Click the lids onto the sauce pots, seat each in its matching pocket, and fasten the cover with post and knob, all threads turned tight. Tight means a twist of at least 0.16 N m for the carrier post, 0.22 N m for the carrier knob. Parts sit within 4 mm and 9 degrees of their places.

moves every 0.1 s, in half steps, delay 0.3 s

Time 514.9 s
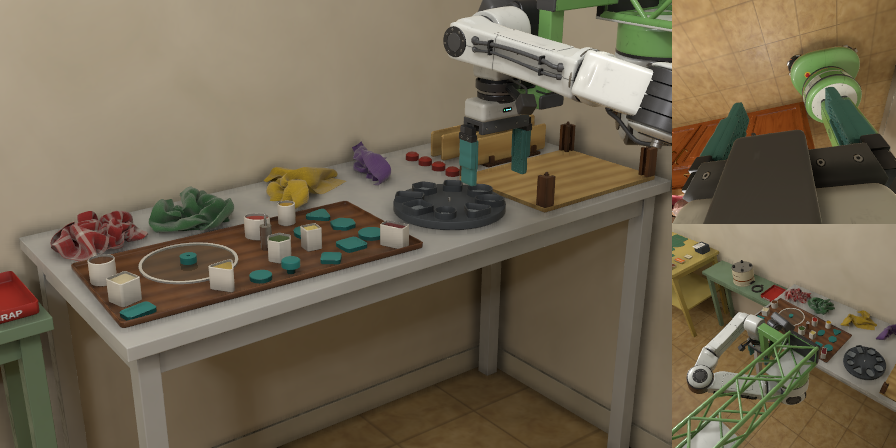C521 R562620614500600500586500552094e607573546

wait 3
Re498496498
R500502500e498492496
Re498488496
Re498488496
Re498486496
Re498484496
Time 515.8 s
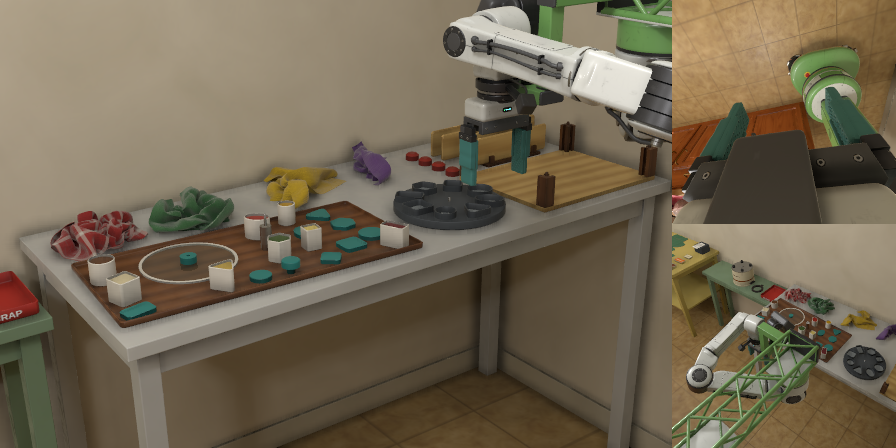C521 R562620614500600500586500552094e607573546

Re498484496
Re496484496
Re496484496
Re496482496
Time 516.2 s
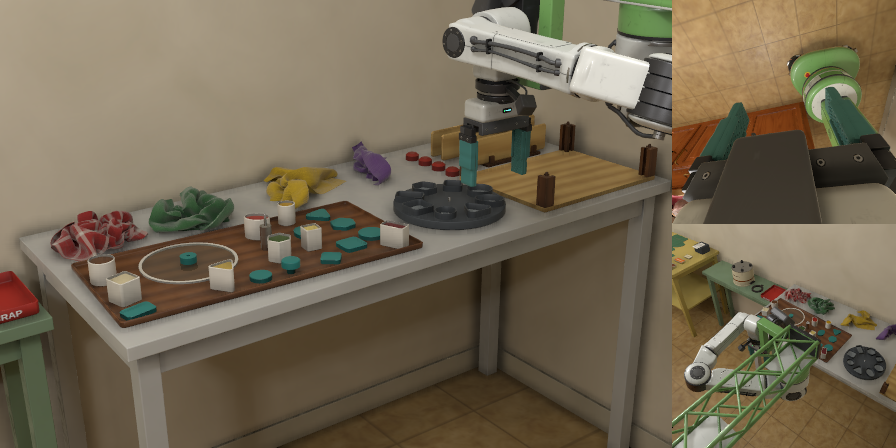C521 R562620614500600500586500552094e606570545

Re496482496
Re496482496
Re498480496
Re498480498
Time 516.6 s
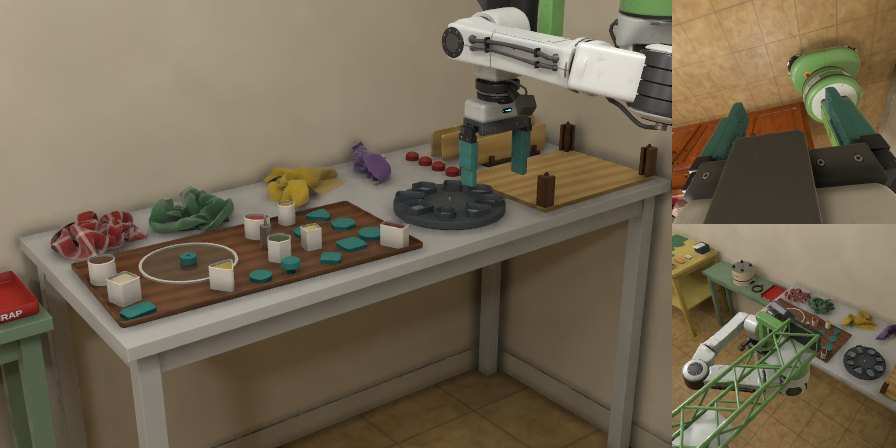C521 R562620614500600500586500551094e605566544

Re498484498
Re498486498
Re500486498
R500498500e498490500
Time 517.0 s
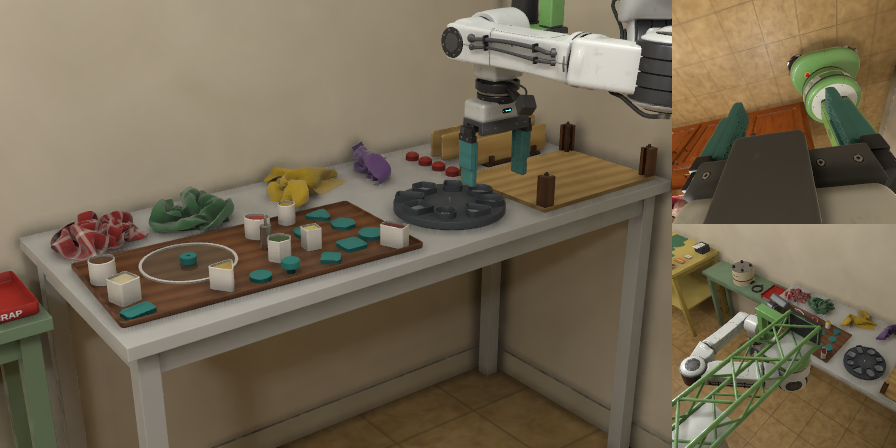C521 R562620614500600500586500552094e605562544

Re500492498
R500496500
hold
hold
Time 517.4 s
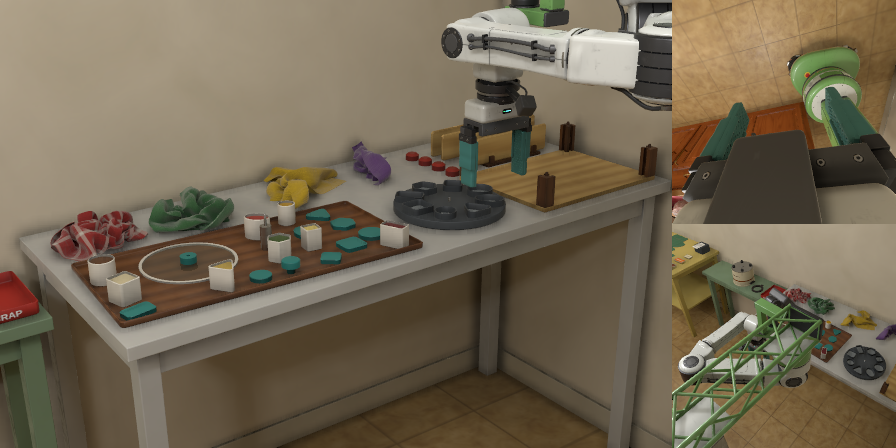C521 R562620614500600500586500552094e604559544

hold
hold
hold
B503501500
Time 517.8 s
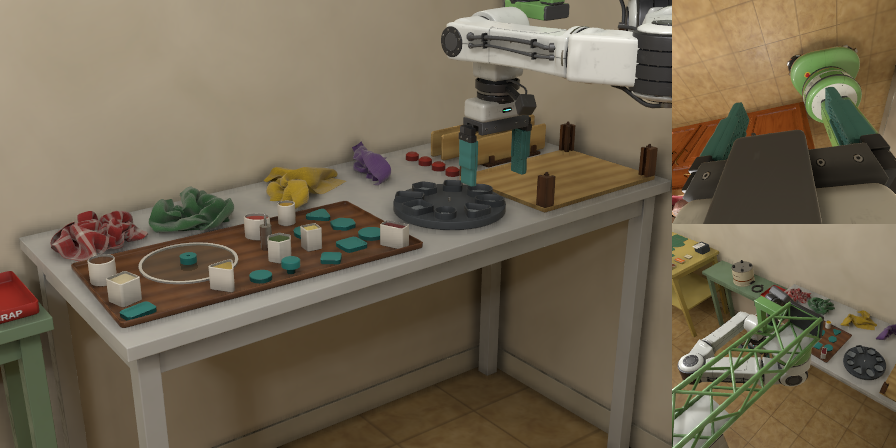C521 R562620614500600500586500551094e604559544

B508502500
B515503500
B522504500
B528506500
B532507500
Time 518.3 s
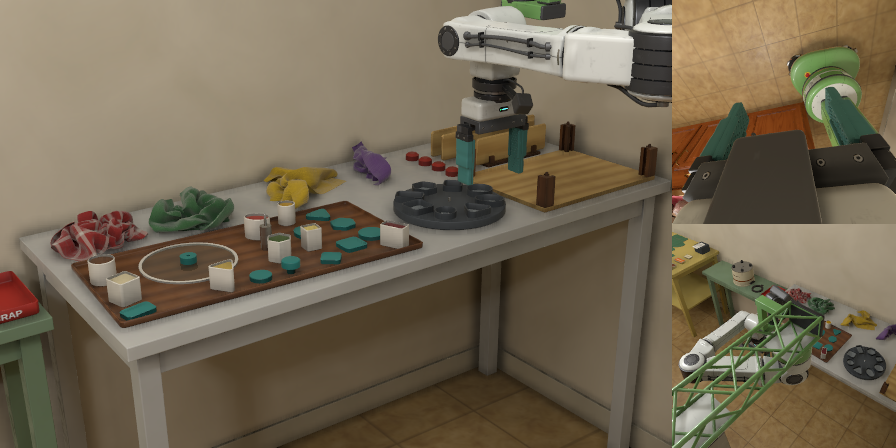C521 R560620615500600500586500552094e603559545

R500500500 B536507500
B540508500
B543509500
B544509500
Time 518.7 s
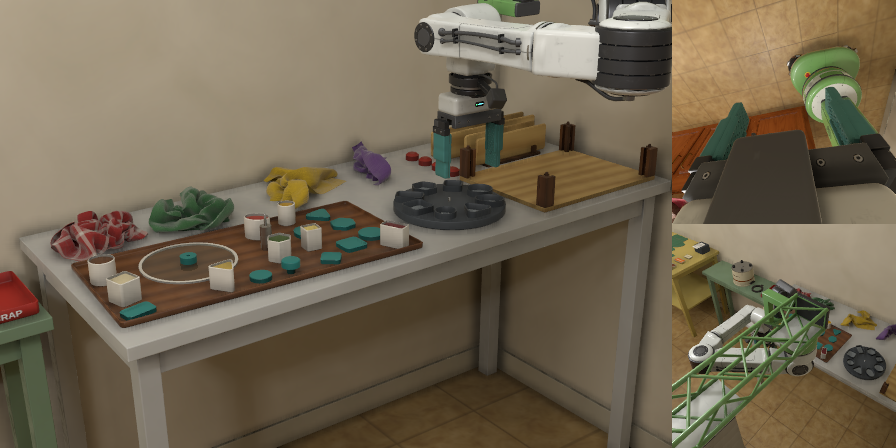C521 R552620624500600500586500551094e595559554

B543509500
B542509499
B540508499
B536507500
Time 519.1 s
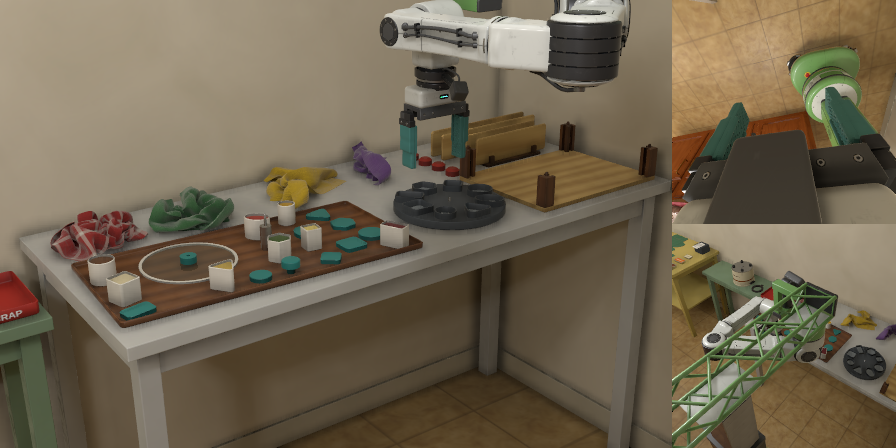C521 R538620640500600500586500551094e582559568

B532507500
B527506500
B521504500
B514503500
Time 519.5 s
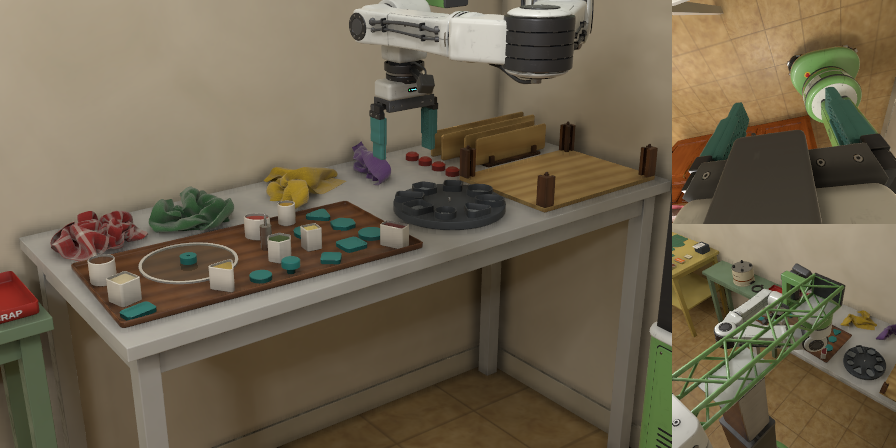C521 R526620653500600500586500551094e570559581

B508502500
B504503500
B504510500
B509521500
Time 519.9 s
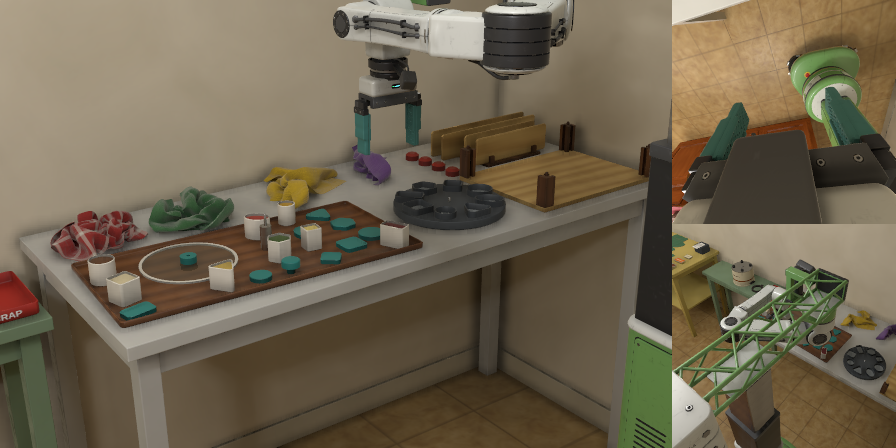C521 R521620659500600500586500551094e563559588

B514532500
B518541500
B521548500
B524554500
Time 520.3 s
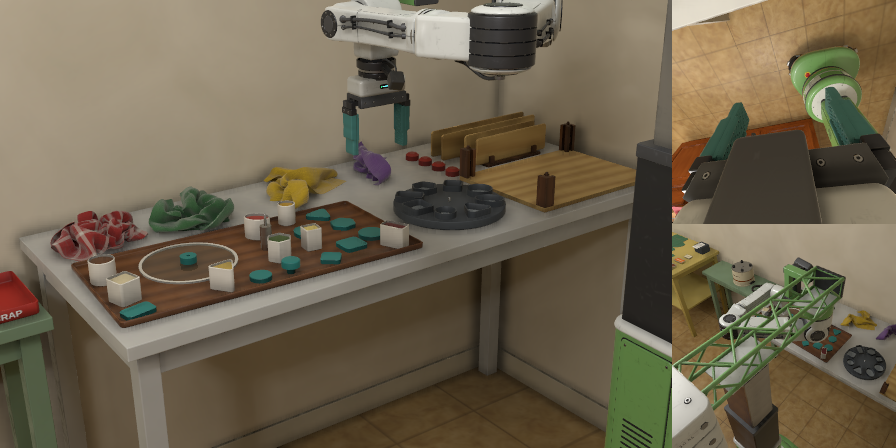C521 R513620659500600500586500551094e558559588

B525557500
B525558500
B525556500
B524553500
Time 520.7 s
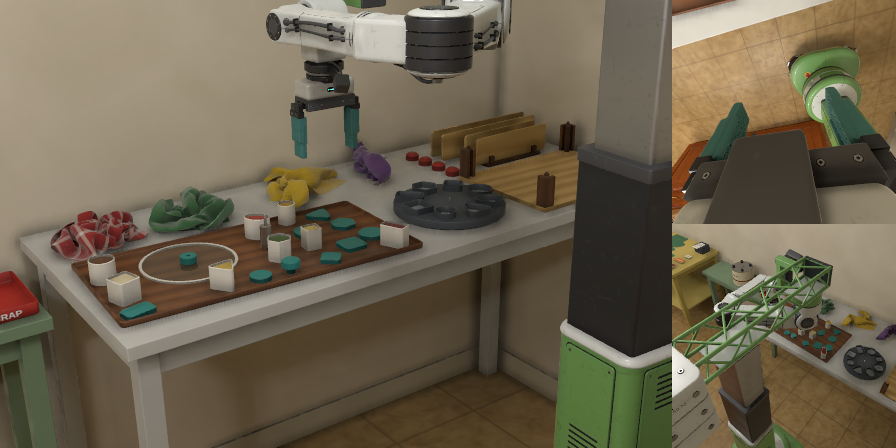C521 R489620656500600500586500551094e535559585

B521547500
B517539500
B513530500
B509519500
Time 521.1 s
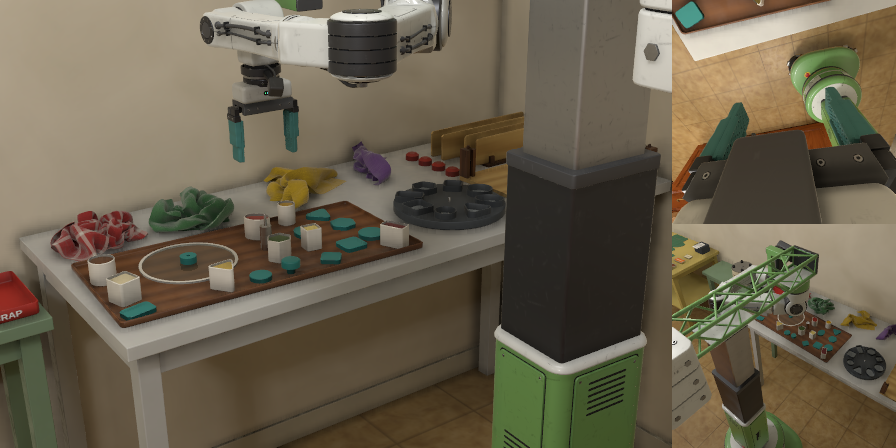C521 R463620652500600500586500551094e508559582

B504508500
hold
hold
hold
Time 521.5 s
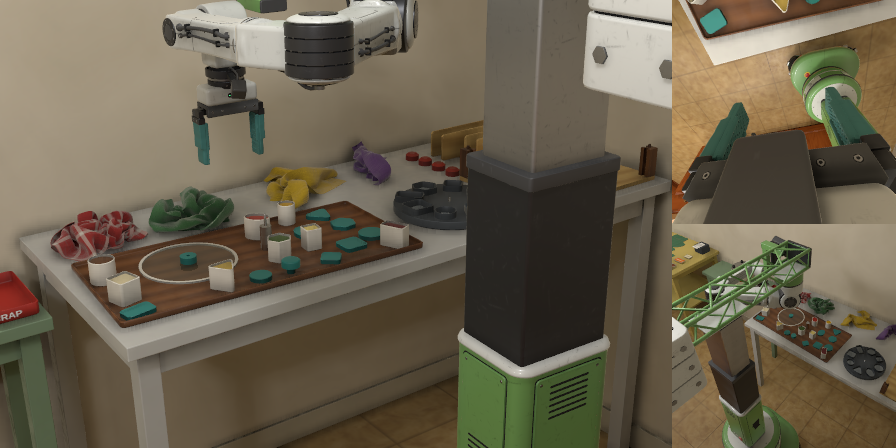C521 R450620651500600500586500551094e493559580

R493506507
R485516515
R472530529
R462544542500500500463
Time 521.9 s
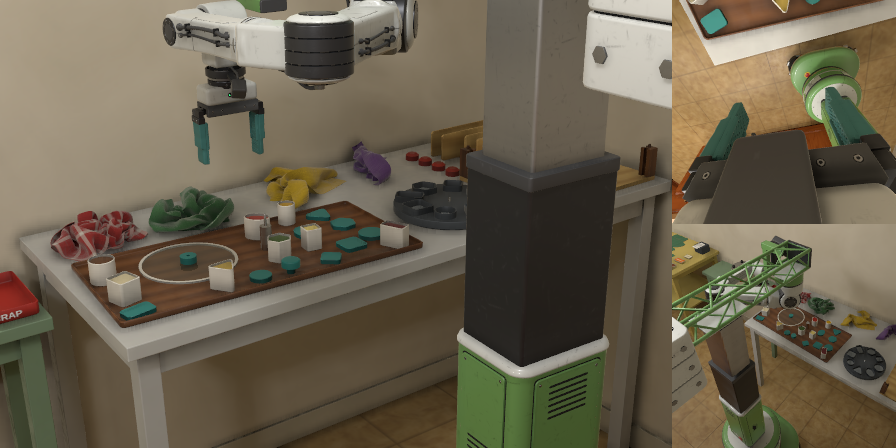C521 R450620651500600500586500551094e493559580

R457558554
R462566564
R474572569
R488574569e430548548
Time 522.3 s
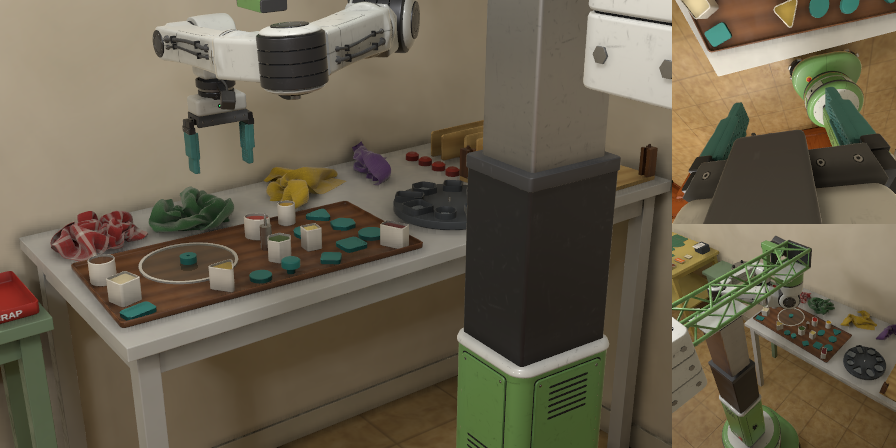C521 R444628658500600500586500551094e483563583

R510574567e442548547
R532570565
R552566560
R561566553
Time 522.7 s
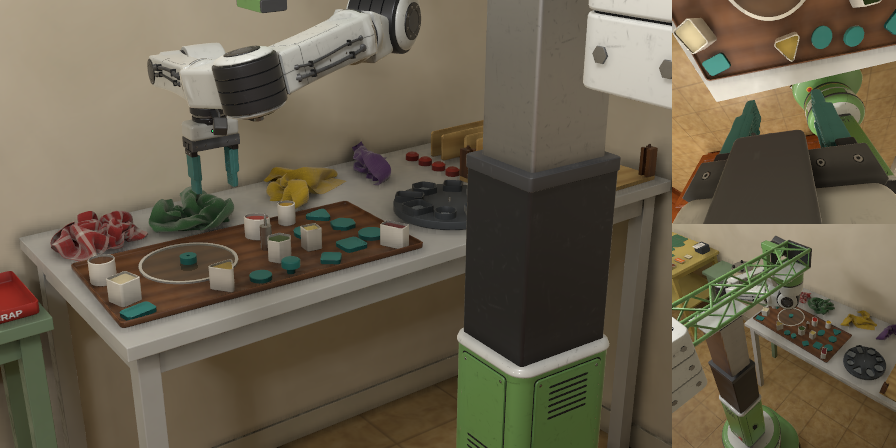C521 R439643672500600500586500551058e467573593

R558572543
R549580532
R532584521
R517578511
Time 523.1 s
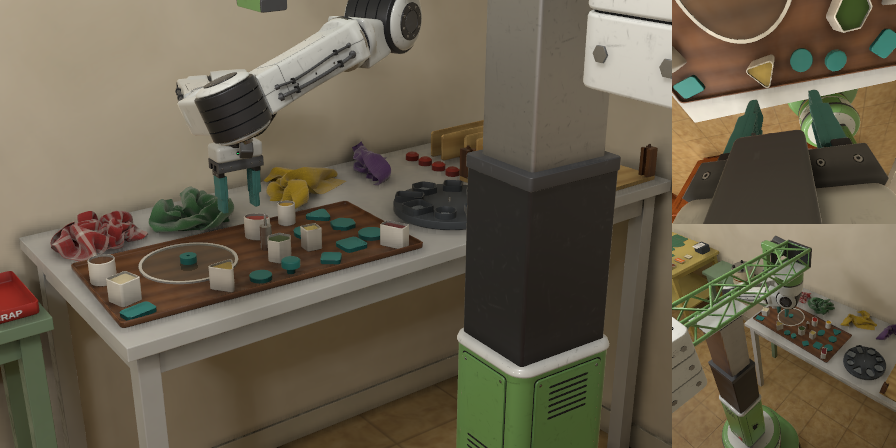C521 R450658684500600500586500551057e459585602

R509558505
R502536502
R500516500
hold
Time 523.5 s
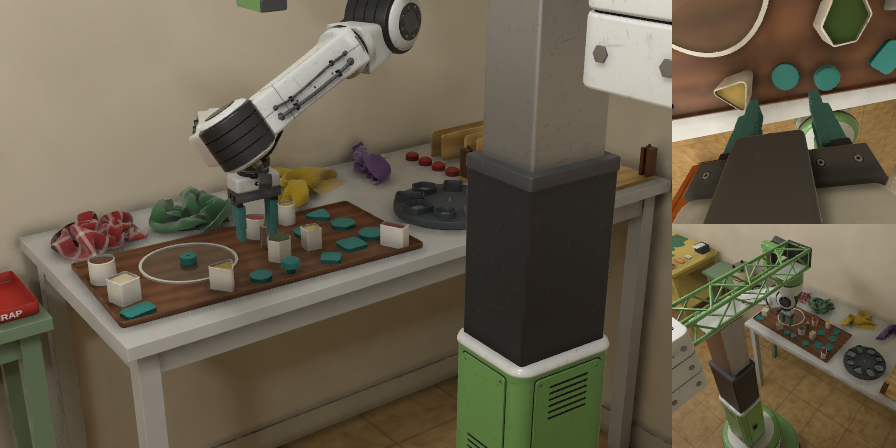C521 R456675688500600500586500551057e459598607

hold
hold
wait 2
R500498500
hold
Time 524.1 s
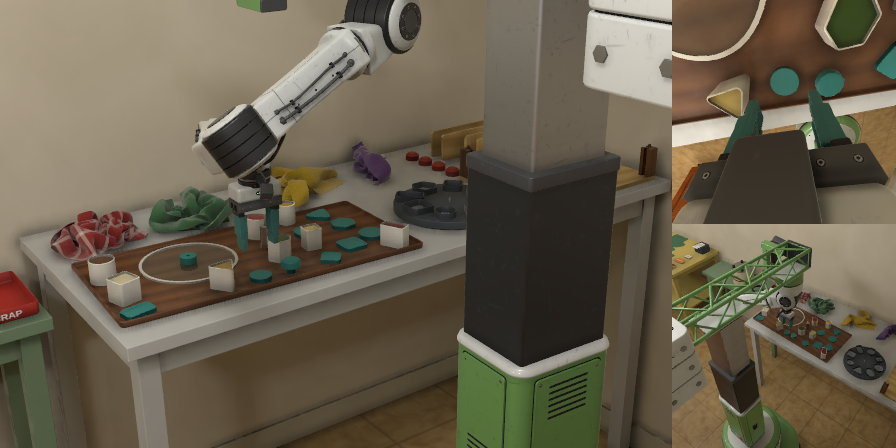C521 R456678688500600500586500551057e460600608

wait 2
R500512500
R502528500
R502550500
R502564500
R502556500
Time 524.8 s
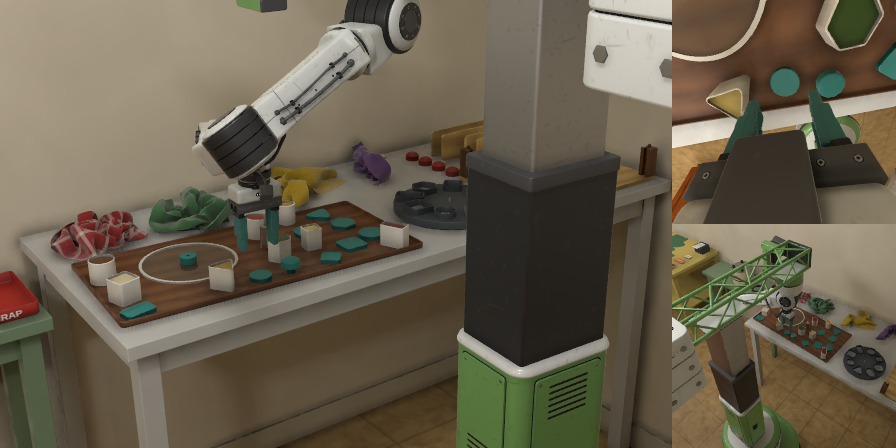C521 R456680688500600500586500551057e460600608

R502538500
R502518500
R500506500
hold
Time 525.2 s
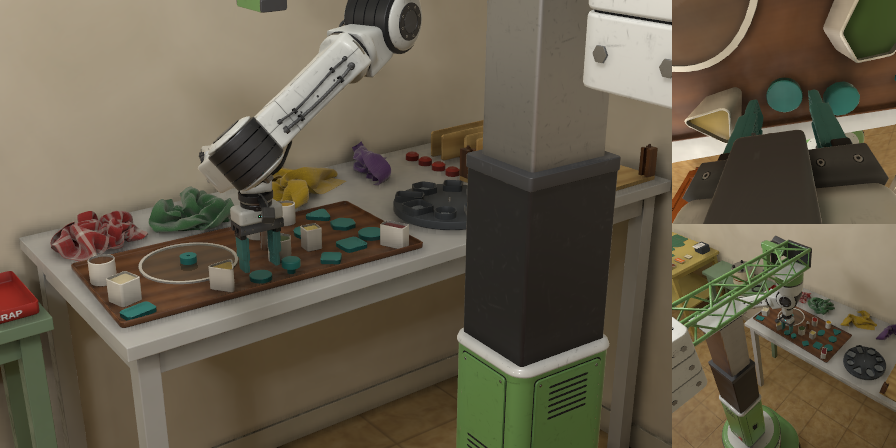C521 R457691688500600500586500551057e462606609

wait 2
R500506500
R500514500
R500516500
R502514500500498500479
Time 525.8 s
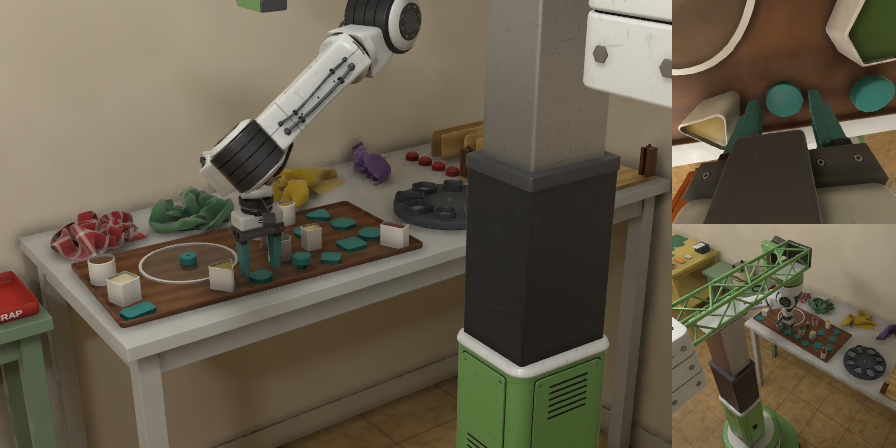C521 R457693688500600500586500551057e462607610

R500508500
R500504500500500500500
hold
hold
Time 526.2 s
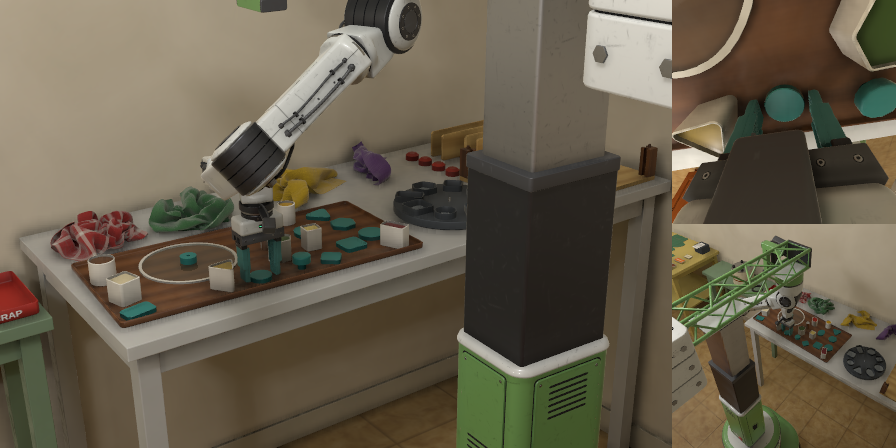C521 R457696688500600500586500552057e463608610

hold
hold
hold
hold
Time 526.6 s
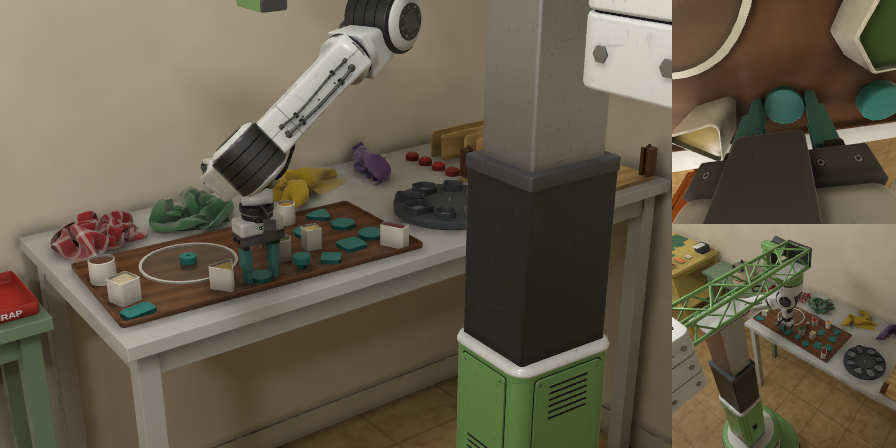C521 R457696688500600500586500552048e463609611

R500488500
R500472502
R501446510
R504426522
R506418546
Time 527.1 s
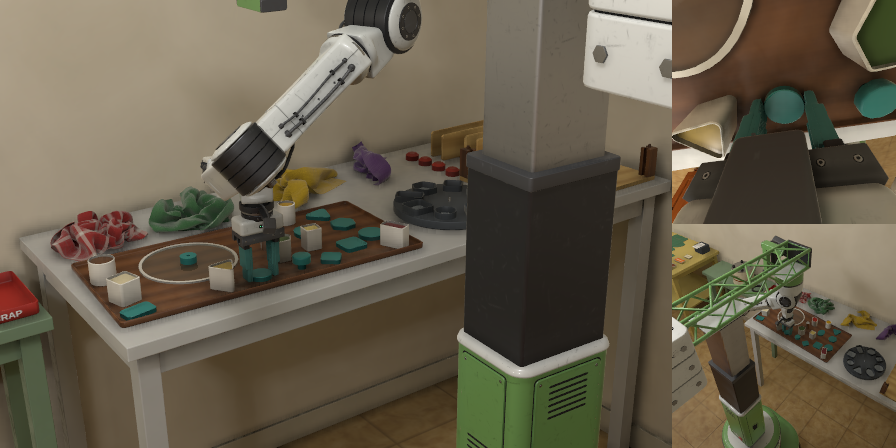C521 R457695688500600500586500552047e463608610

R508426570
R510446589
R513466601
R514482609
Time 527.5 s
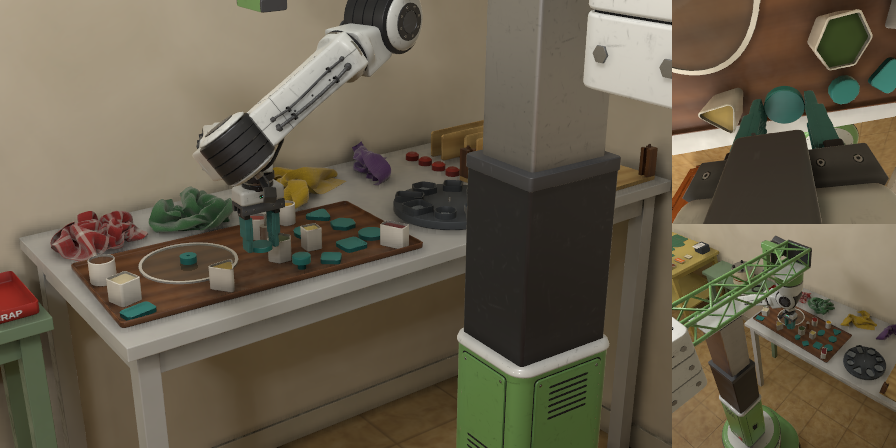C521 R457680695500600500586500552047e458605612

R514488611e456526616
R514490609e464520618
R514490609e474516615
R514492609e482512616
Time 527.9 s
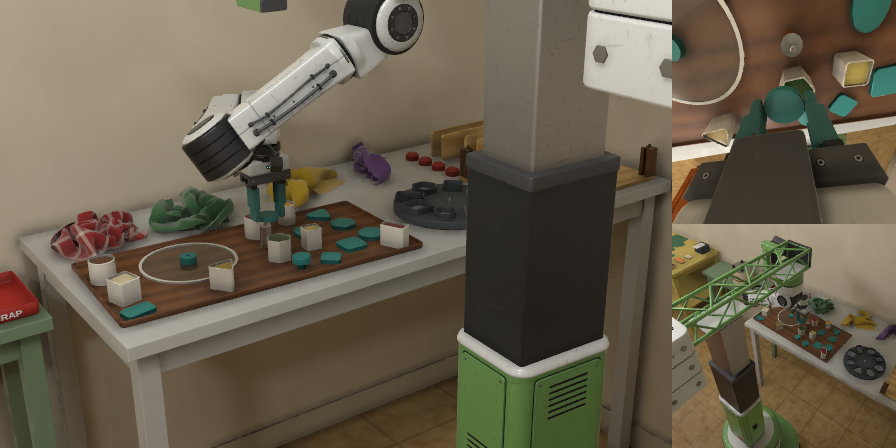C521 R460673717500600500586500552047e447610632

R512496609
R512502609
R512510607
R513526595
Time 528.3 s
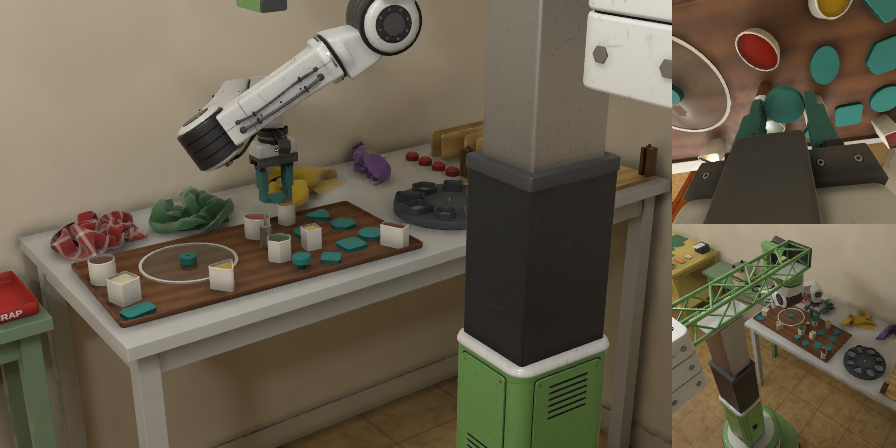C521 R463671740500600499586500552047e441613657

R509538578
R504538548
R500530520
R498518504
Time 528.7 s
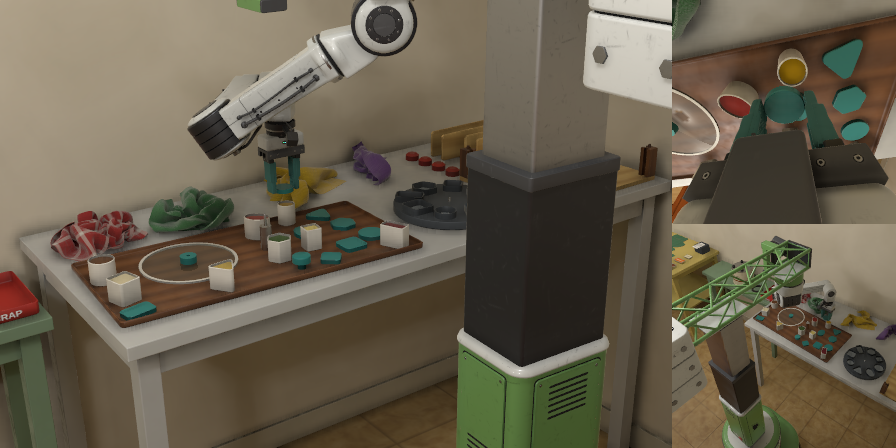C521 R466675761501600499586500552047e442615680

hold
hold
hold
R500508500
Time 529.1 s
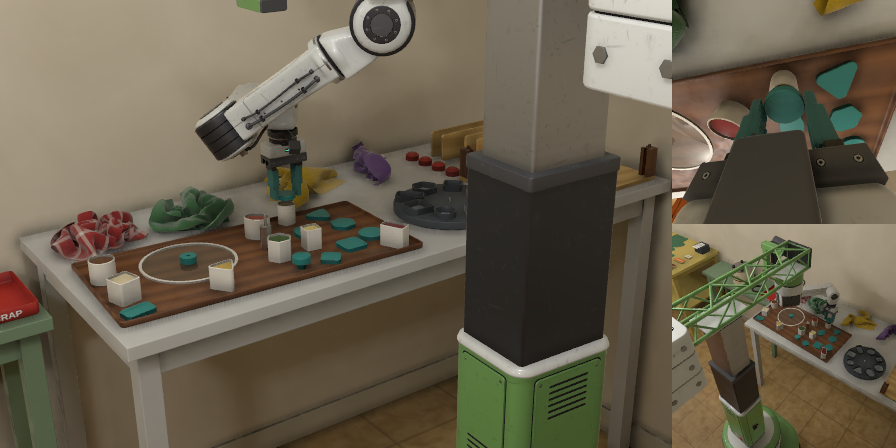C521 R466680765500600500586500552047e445617686

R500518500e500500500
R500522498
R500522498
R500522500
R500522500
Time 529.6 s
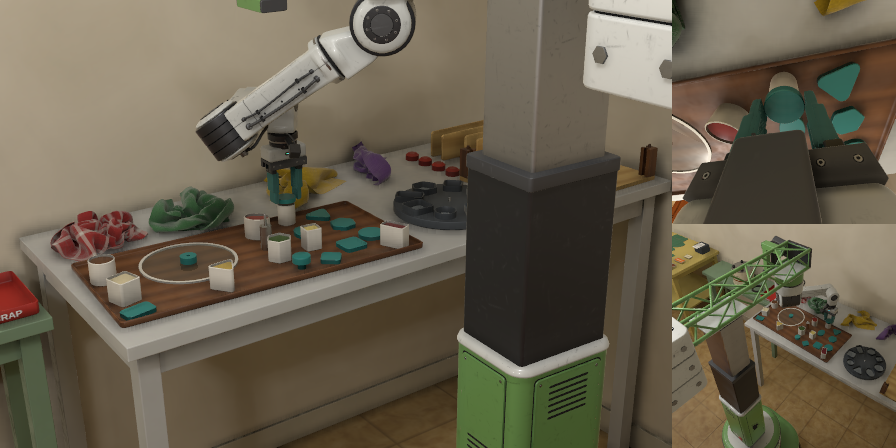C521 R466682766500600500586500552047e445618686

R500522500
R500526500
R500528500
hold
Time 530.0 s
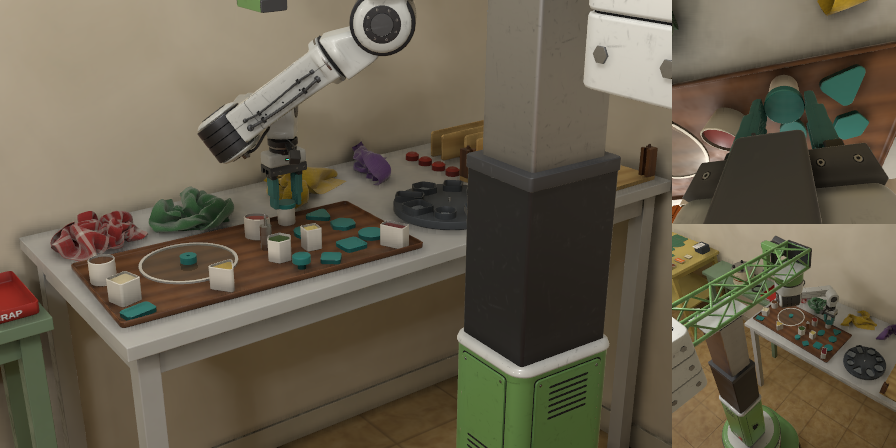C521 R466686765500600500586500552047e446619685

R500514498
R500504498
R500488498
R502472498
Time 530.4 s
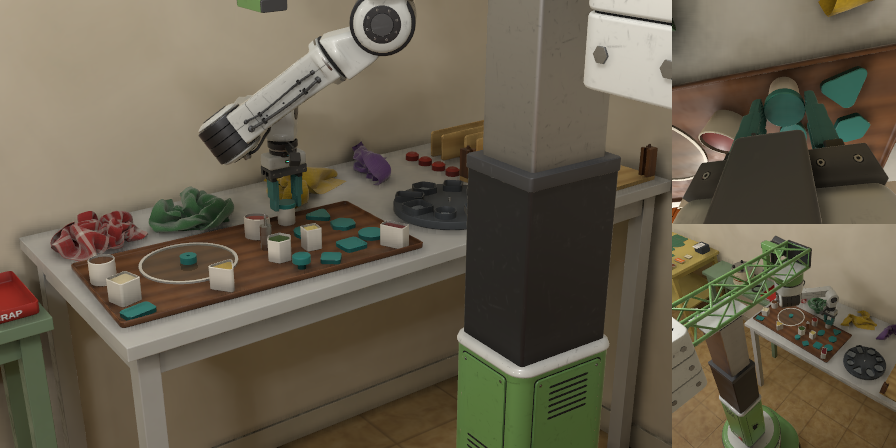C521 R466687766500600500586500552047e446619685

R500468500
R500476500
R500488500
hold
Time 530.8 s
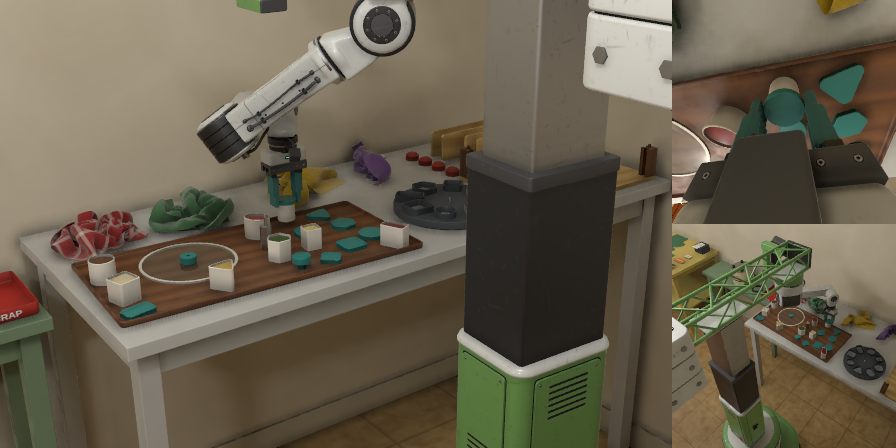C521 R466684765500600500586500552047e445619685

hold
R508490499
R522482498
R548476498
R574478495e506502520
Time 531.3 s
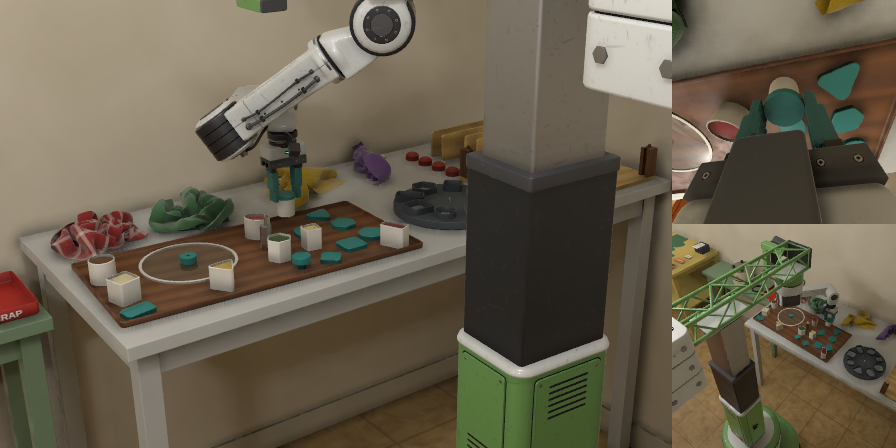C521 R466682765500600500586500552047e445618685

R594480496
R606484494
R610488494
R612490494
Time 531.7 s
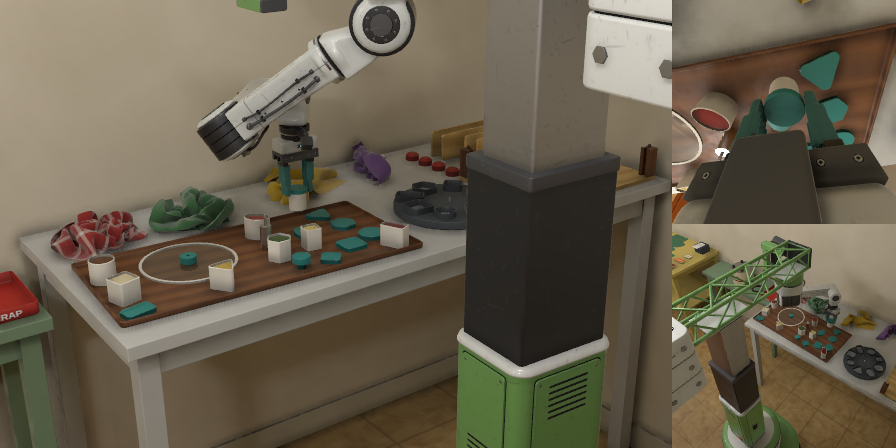C521 R475677765500600500586500552047e445618687

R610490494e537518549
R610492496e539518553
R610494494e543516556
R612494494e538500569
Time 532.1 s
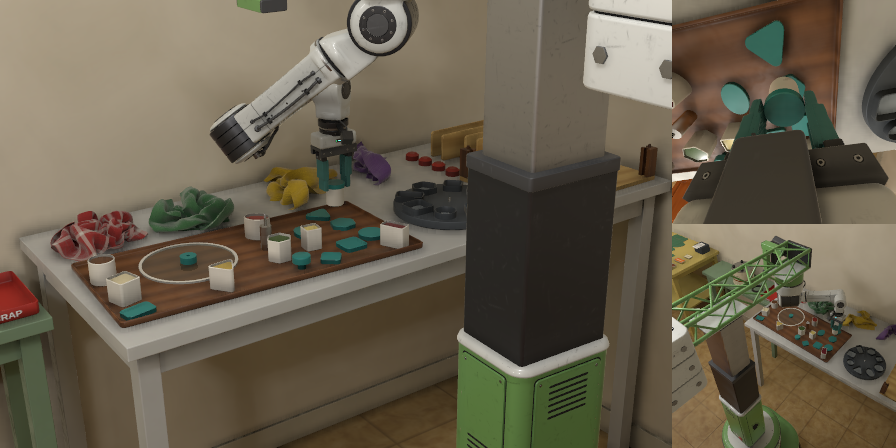C521 R498675764500600500586500552047e451622695

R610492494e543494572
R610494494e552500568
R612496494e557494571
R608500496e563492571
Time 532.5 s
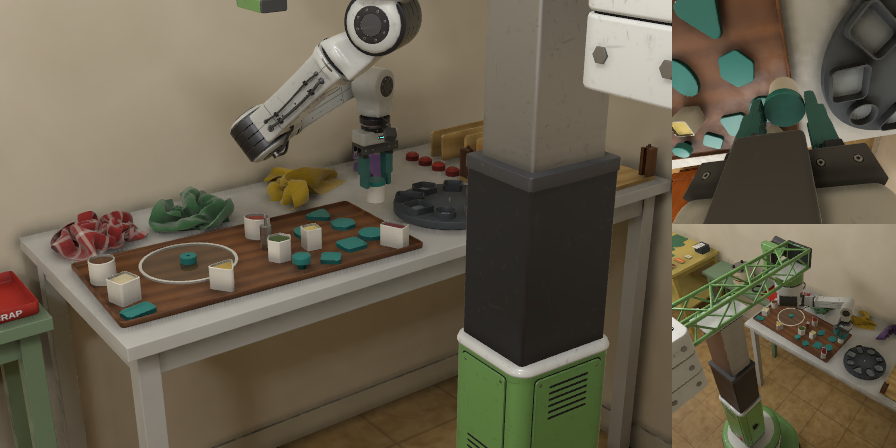C521 R521673763500600500585500552047e460624708

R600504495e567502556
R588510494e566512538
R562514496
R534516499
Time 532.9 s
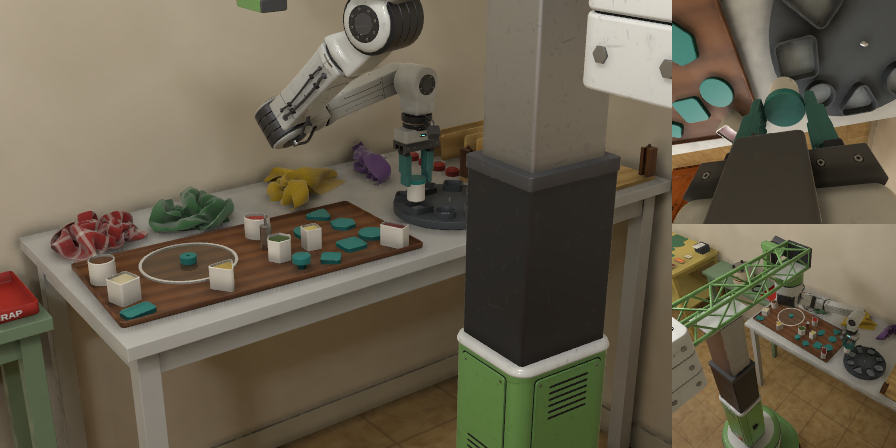C521 R544673761500600500586500552047e472623723

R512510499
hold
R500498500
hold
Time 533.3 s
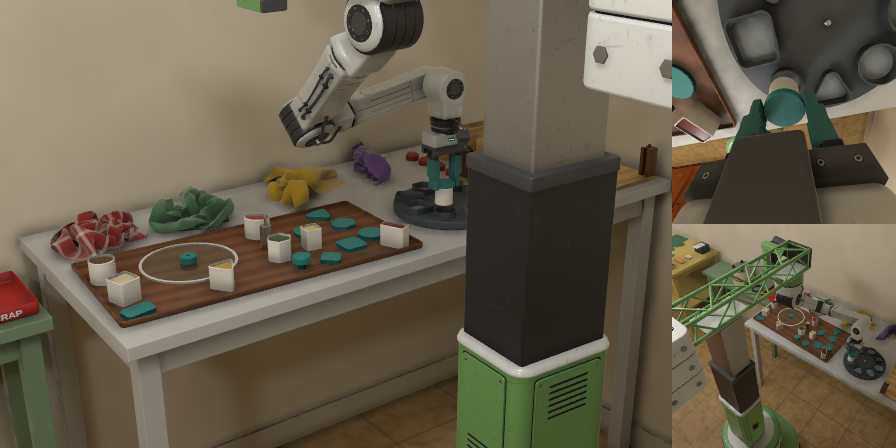C521 R557675761500600500586500552047e482625729

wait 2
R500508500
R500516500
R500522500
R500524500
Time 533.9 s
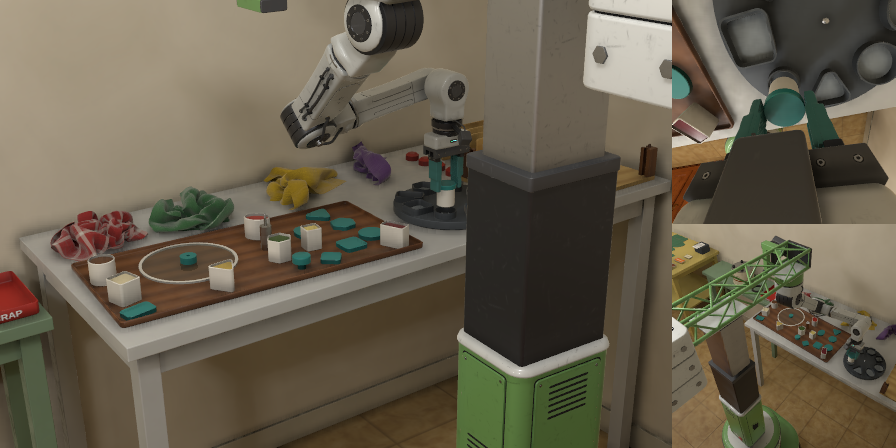C521 R558676761500600500586500552047e482626729

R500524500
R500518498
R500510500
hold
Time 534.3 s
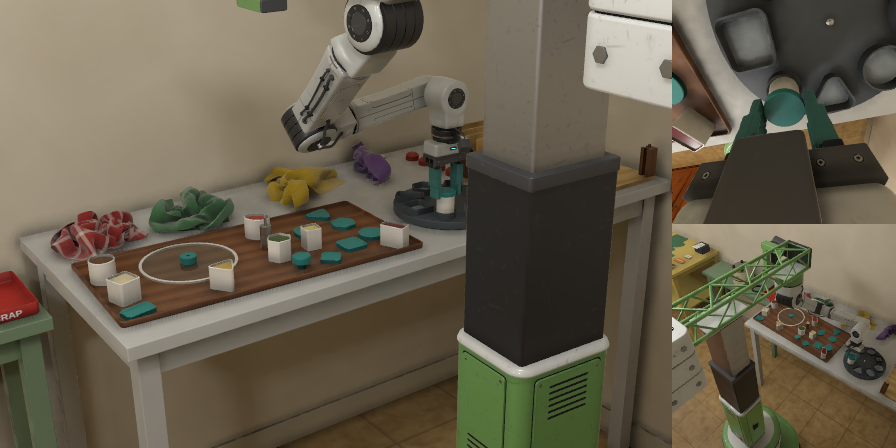C521 R558681761500600500586500552047e483627727

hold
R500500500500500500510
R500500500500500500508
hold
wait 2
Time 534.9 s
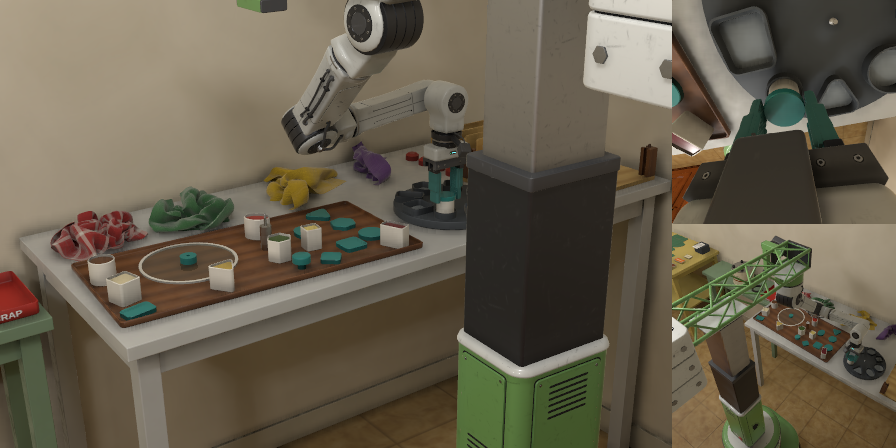C521 R558683761500600500586500552047e483628726

hold
R500500500
hold
hold
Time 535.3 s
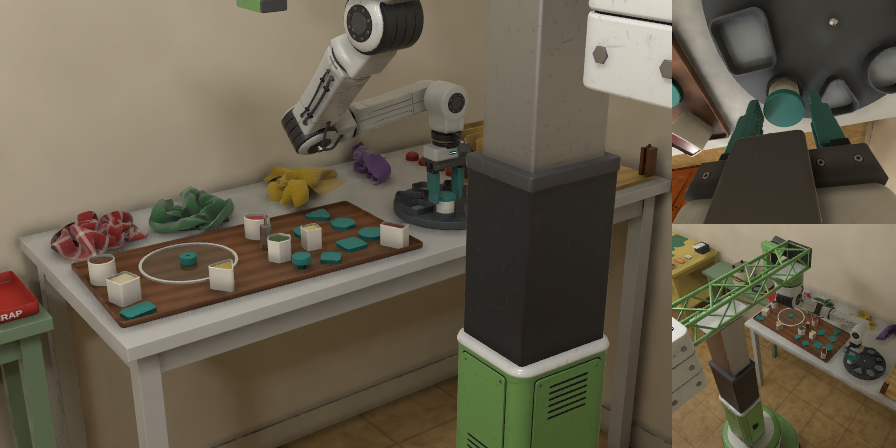C521 R558683761500600500586500552055e483628726

R500486500
R500470500
R490458499500502500500e487482511
R476456498500504500500e476478506
R446478499500508500500e455482486
R419506497500512500512e434488462
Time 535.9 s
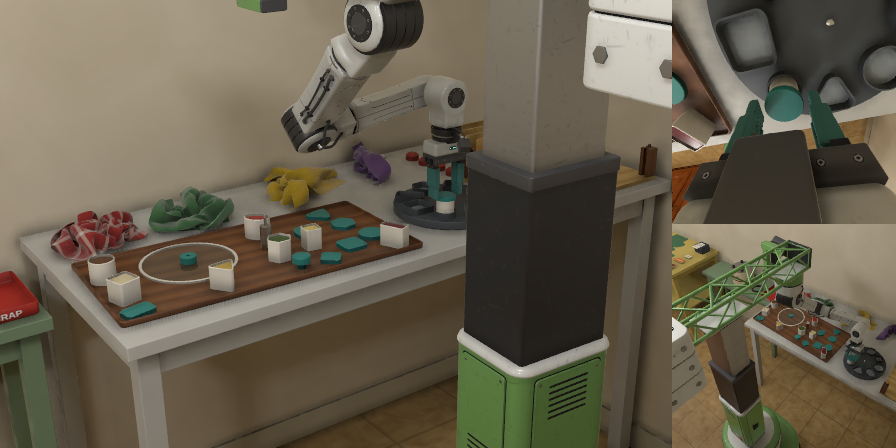C521 R558680761500600500586500552055e483627727

R399522497500514500500e423488447
R391526496500516500500e422484439
R387528494500516500500e424480437
R387530496500516502500
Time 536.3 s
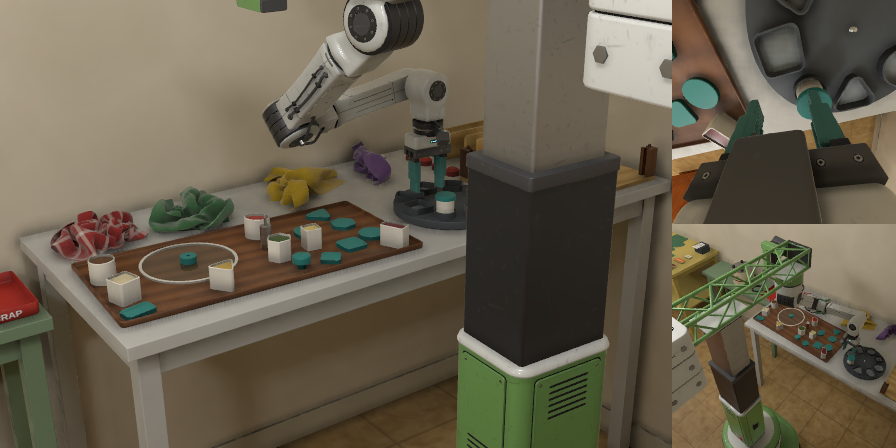C521 R545676760500600500589500546055e473624724

R389532496500516502500
R391532496500516500500
R399536497500514500500
R411538498498512500500
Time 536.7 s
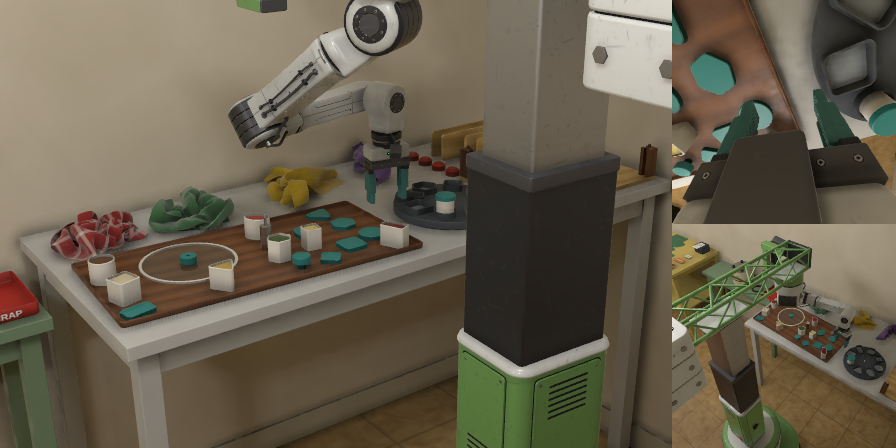C521 R522683760500600500594500535067e457620711

R440534497498510500500e480488474
R466524499500506500500
R488514499
hold
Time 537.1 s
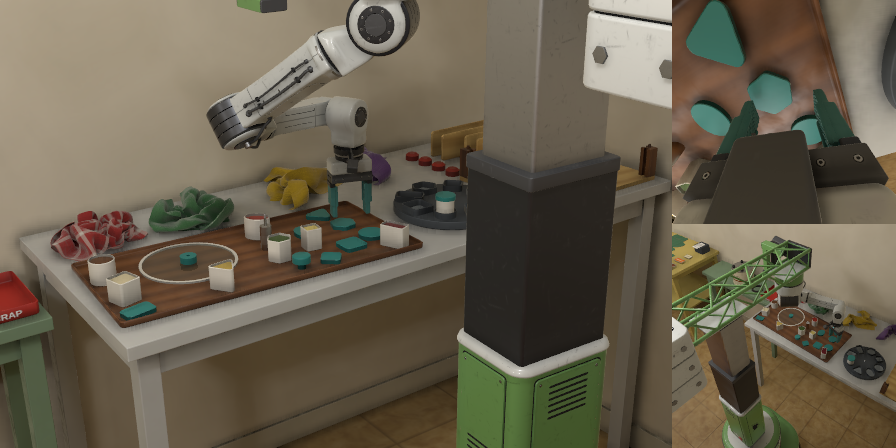C521 R501690759500600500597500525067e448616699

hold
hold
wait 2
R502500500
hold
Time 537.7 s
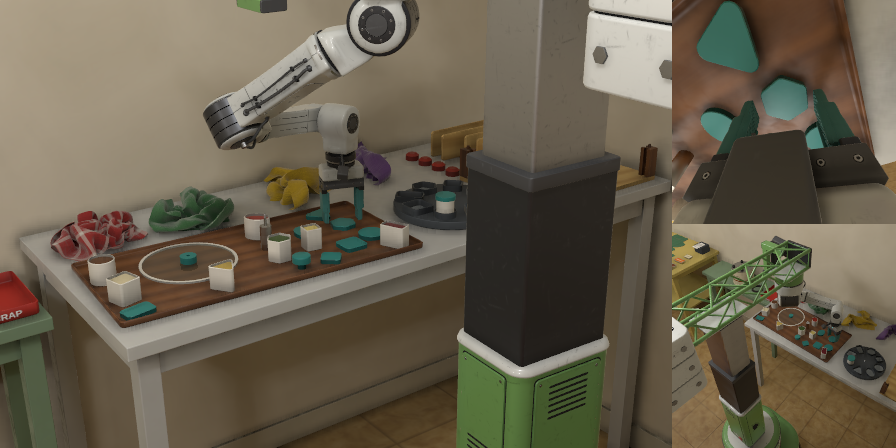C521 R499693759500600500597500524067e447616697

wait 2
R502506500
R502512500
R500516500
R500514500500500500476
R500508500
R500504500
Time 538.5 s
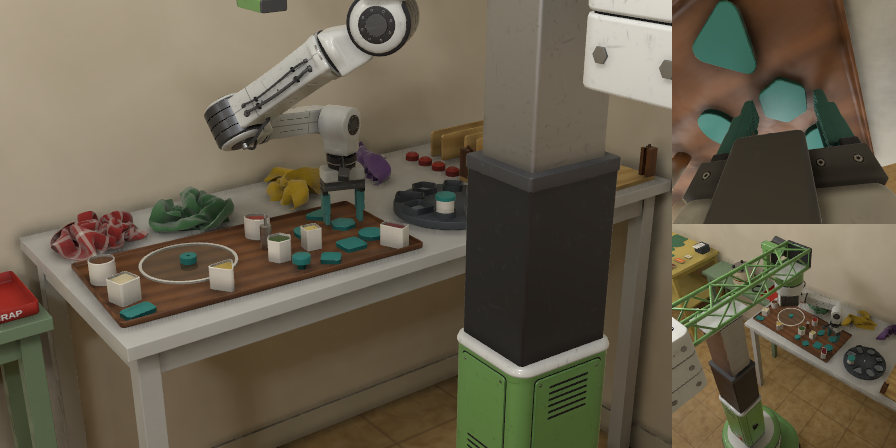C521 R499694759500600500597500524067e447616697

hold
hold
hold
hold
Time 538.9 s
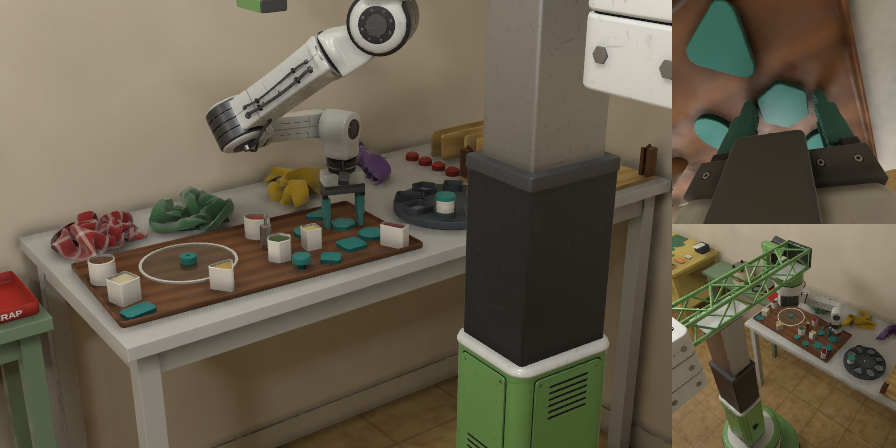C521 R499697759500600500597500524067e448617697

hold
hold
R500488500
R498474496
R489456485500502500500
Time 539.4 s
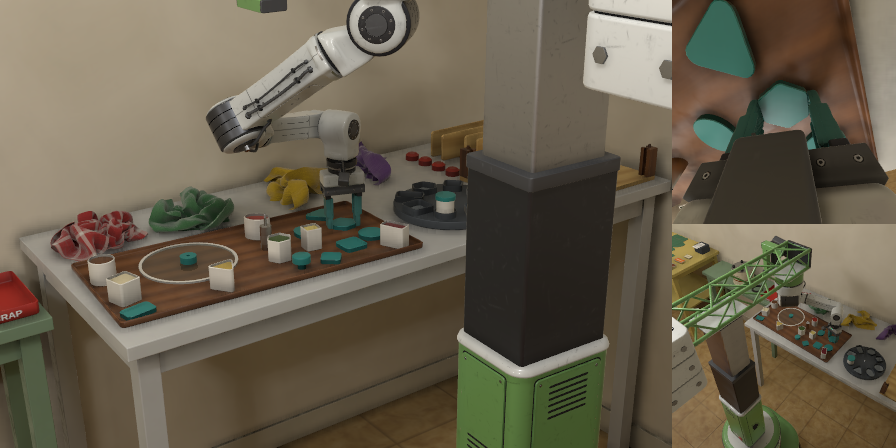C521 R499697759500600500597500524054e448617697

R477444468500504500500
R461444449500506500500e457458450
R450452432500508500500e456452432
R443462423498508500500
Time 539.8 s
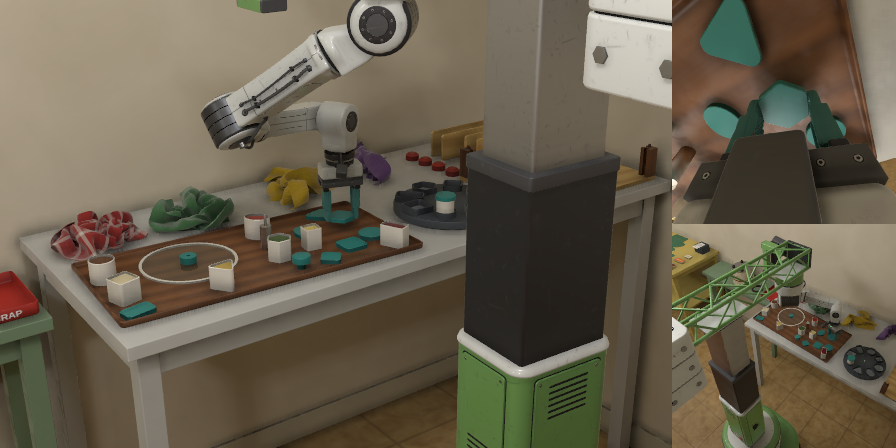C521 R498690757500600500597500523054e446615695

R442472417498510500500
R440478417498510500500
R440482417500510500500
R438486417500510500500e485446399
